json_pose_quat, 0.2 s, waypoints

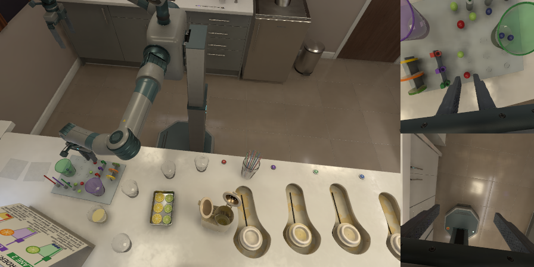R 621 2 396, 0 0 -100, 0 -100 0, 128. L 405 574 65, 0 0 -100, 98 -18 0, 29. Base. Camera -222 1100 1202, 4 -55 -83, -100 -9 1
{"right": {"position": [0.621, 0.002, 0.396], "rotation": [0.001, 1.000, 0.000, -0.001], "gripper": 0.128}, "left": {"position": [0.405, 0.574, 0.065], "rotation": [0.000, -0.769, -0.640, -0.001], "gripper": 0.029}, "base": [0.000, 0.000, 0.000]}

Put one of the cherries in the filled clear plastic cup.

{"right": {"position": [0.621, 0.001, 0.396]}, "left": {"position": [0.405, 0.574, 0.064], "rotation": [-0.001, -0.769, -0.640, 0.000]}}
